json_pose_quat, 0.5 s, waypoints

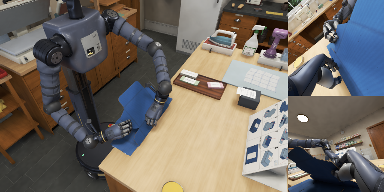R 435 -143 985, 24 94 -25, 72 0 69, 0, tips 15 38 124, 21 50 126, 4 51 125, -12 51 122, -28 49 109. L 519 -35 948, -7 17 -98, 11 98 16, 21, tips 15 -29 125, 21 -64 125, 4 -65 125, -12 -66 122, -28 -67 109. Base. Camera 870 -669 1799, -39 62 -68, 85 52 -1
{"right": {"position": [0.435, -0.143, 0.985], "rotation": [0.159, -0.385, -0.690, -0.592], "gripper": 0.000, "thumb": [0.015, 0.038, 0.124], "index": [0.021, 0.050, 0.126], "middle": [0.004, 0.051, 0.125], "ring": [-0.012, 0.051, 0.122], "little": [-0.028, 0.049, 0.109]}, "left": {"position": [0.519, -0.035, 0.948], "rotation": [0.041, -0.051, -0.994, -0.083], "gripper": 0.021, "thumb": [0.015, -0.029, 0.125], "index": [0.021, -0.064, 0.125], "middle": [0.004, -0.065, 0.125], "ring": [-0.012, -0.066, 0.122], "little": [-0.028, -0.067, 0.109]}, "base": [0.000, 0.000, 0.000]}

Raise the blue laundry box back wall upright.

{"right": {"position": [0.418, -0.142, 0.967], "rotation": [0.101, -0.359, -0.698, -0.612], "thumb": [0.014, 0.056, 0.117], "index": [0.020, 0.041, 0.122], "middle": [0.004, 0.048, 0.124], "ring": [-0.012, 0.047, 0.120]}, "left": {"position": [0.499, -0.036, 0.924], "rotation": [0.039, -0.049, -0.995, -0.082], "index": [0.021, -0.065, 0.126]}}
